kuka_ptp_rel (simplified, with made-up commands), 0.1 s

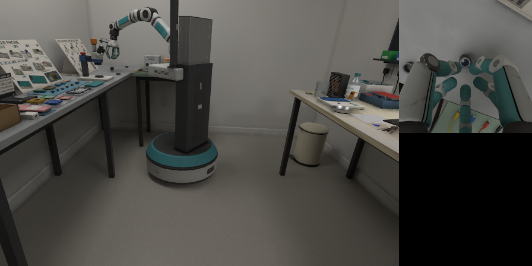R joints -6 43 66 9 64 83, 749 107 888, 11 15 -98, 16 -98 -13, 28, tips 0 -23 144, 21 -7 143, 13 17 143, -13 18 143, -21 -7 143. Torso joints 534. Base. Camera -1159 1416 1097, 53 -76 -38, -81 -59 5

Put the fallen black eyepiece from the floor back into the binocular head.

PTP_REL {A1 -0.68, A2 2.05, A3 -2.94, A4 -1.85, A5 2.60, A6 -0.57}
GRIP(42.8)
